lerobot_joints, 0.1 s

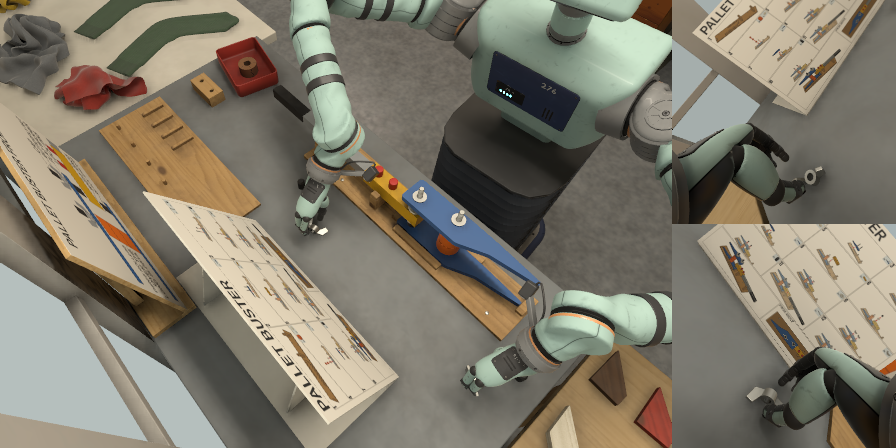R joints 116 63 -103 105 -131 62 -122, 614 -156 879, 0 -1 -100, 100 7 0, 17, tips 13 18 104, 13 60 106, 5 36 62. L joints 78 69 -48 94 95 -77 46, 642 254 909, 0 0 -100, -95 32 0, 18, tips 13 -18 104, 13 -61 105, 5 -37 63. Torso joints 141. Base. Camera 898 191 1669, -35 -35 -87, -69 73 -1
{"right_j1.pos": 116.4, "right_j2.pos": 63.4, "right_j3.pos": -103.3, "right_j4.pos": 104.7, "right_j5.pos": -130.9, "right_j6.pos": 62.2, "right_j7.pos": -121.7, "right_grip.pos": 22, "right_thumb_x.pos": 12.6, "right_thumb_y.pos": 18.3, "right_thumb_z.pos": 104.4, "right_index_x.pos": 13.1, "right_index_y.pos": 60.0, "right_index_z.pos": 105.6, "right_middle_x.pos": 5.1, "right_middle_y.pos": 36.5, "right_middle_z.pos": 62.0, "left_j1.pos": 77.7, "left_j2.pos": 69.5, "left_j3.pos": -48.1, "left_j4.pos": 93.7, "left_j5.pos": 94.7, "left_j6.pos": -77.0, "left_j7.pos": 45.8, "left_grip.pos": 22, "left_thumb_x.pos": 12.7, "left_thumb_y.pos": -18.4, "left_thumb_z.pos": 104.2, "left_index_x.pos": 12.9, "left_index_y.pos": -60.7, "left_index_z.pos": 104.7, "left_middle_x.pos": 5.3, "left_middle_y.pos": -36.6, "left_middle_z.pos": 62.7, "t1.pos": 141.1, "forward.pos": 0.0, "left.pos": 0.0, "turn_left.pos": 0.0}

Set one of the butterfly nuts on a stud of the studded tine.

{"right_j1.pos": 115.4, "right_j2.pos": 64.4, "right_j3.pos": -102.6, "right_j4.pos": 104.5, "right_j5.pos": -128.9, "right_j6.pos": 58.3, "right_j7.pos": -125.7, "right_grip.pos": 22, "right_thumb_x.pos": 12.8, "right_thumb_y.pos": 18.2, "right_thumb_z.pos": 104.4, "right_index_x.pos": 13.0, "right_index_y.pos": 60.1, "right_index_z.pos": 105.6, "right_middle_x.pos": 5.1, "right_middle_y.pos": 36.4, "right_middle_z.pos": 61.5, "left_j1.pos": 77.7, "left_j2.pos": 69.5, "left_j3.pos": -48.1, "left_j4.pos": 93.7, "left_j5.pos": 94.7, "left_j6.pos": -77.0, "left_j7.pos": 45.8, "left_grip.pos": 22, "left_thumb_x.pos": 12.8, "left_thumb_y.pos": -18.7, "left_thumb_z.pos": 104.1, "left_index_x.pos": 12.8, "left_index_y.pos": -60.6, "left_index_z.pos": 104.6, "left_middle_x.pos": 5.3, "left_middle_y.pos": -36.6, "left_middle_z.pos": 62.9, "t1.pos": 141.1, "forward.pos": 0.1, "left.pos": 0.0, "turn_left.pos": 0.0}
